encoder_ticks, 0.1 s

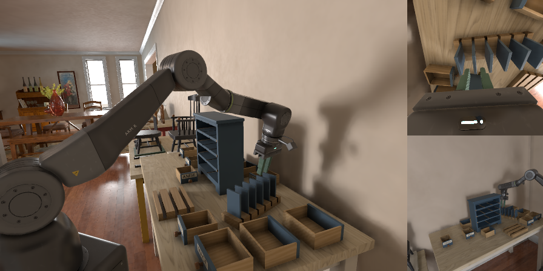R joints -59 65 39 15 78 84, 428 598 927, -22 11 -97, -47 -88 1, 24. Torso joints 488. Base. Camera 533 -231 1252, -38 90 -21, 93 38 -4
1376,2789,2486,2214,2931,3003,24,488,0,0,2048

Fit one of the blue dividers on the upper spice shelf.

1377,2791,2488,2214,2928,3002,24,488,0,0,2048
